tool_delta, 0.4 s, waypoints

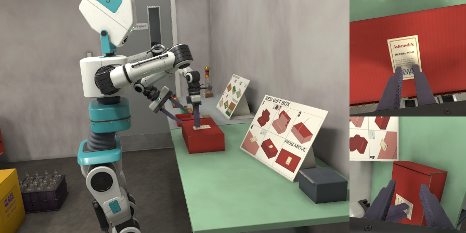R 19 374 1475, 74 67 6, -67 74 -5, 51. L 94 455 1608, 4 100 1, 9 0 -100, 22. Base. Camera 565, -2 24 97, 100 6 0

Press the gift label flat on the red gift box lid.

R500500500 L490501512
